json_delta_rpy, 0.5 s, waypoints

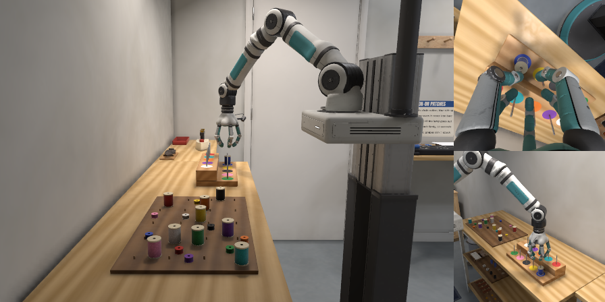R 439 -455 133, 0 0 -100, 32 95 0, 45, tips 0 -30 146, 29 -9 146, 18 25 146, -18 25 146, -29 -10 146. Base. Camera 455 1190 396, -1 -98 -18, -100 1 1

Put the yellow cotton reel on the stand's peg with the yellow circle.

{"arm": {"position": {"x": 21.4, "y": 166.1, "z": 10.6}, "rotation": {"roll": 0.2, "pitch": 0.2, "yaw": 0.0}, "thumb": {"thumb_x": 0.0, "thumb_y": 0.0, "thumb_z": -0.1}, "index": {"index_x": -0.1, "index_y": -0.2, "index_z": -0.1}, "middle": {"middle_x": 0.3, "middle_y": 0.1, "middle_z": 0.0}, "ring": {"ring_x": -0.6, "ring_y": 0.3, "ring_z": 0.0}, "little": {"little_x": -0.6, "little_y": 0.5, "little_z": 0.0}}, "base": {"forward": 0.0, "left": 0.2, "turn_left": 0.0}}
